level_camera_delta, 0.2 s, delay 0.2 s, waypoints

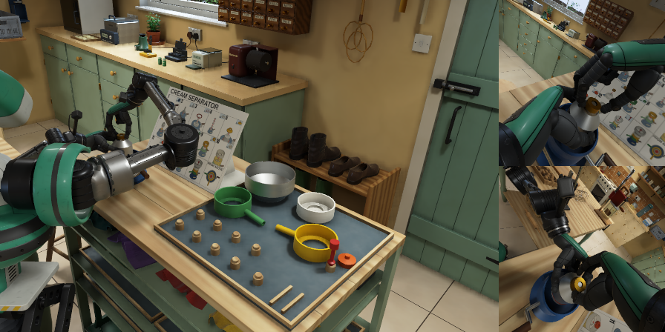R -423 572 1327, 1 100 -1, -95 1 30, 31, tips 16 23 124, 24 69 125, 6 69 125, -9 40 63, -22 39 55. L -421 621 1327, 89 45 12, 13 -1 -99, 62, tips 16 -9 124, 25 -86 126, 6 -88 126, -11 -43 56, -22 -42 51. Base. Camera 738, 2 45 89, 100 -5 0

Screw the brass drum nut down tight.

R497501501499417501492t499504501i500496501m500495500r499500503l500500504 L500502500500499500485t499476496i499512500m499513499r500500500l500500500 B500500500
